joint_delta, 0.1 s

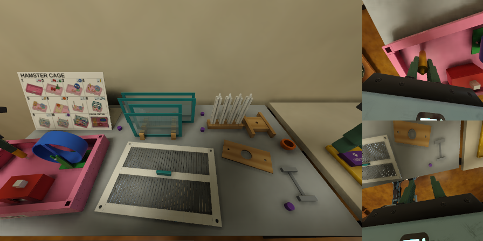R joints 150 74 -85 129 120 -111 61, 335 -329 1083, 1 0 -100, 0 -100 0, 40. L joints 115 73 -93 54 93 -84 -45, 473 692 854, 1 0 -100, -43 -90 0, 21. Torso joints 372. Base. Head 0 45. Camera 208 0 1276, 71 0 -71, 0 -100 0

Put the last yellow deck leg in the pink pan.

L493499500498502507499480 B500500500 E499500
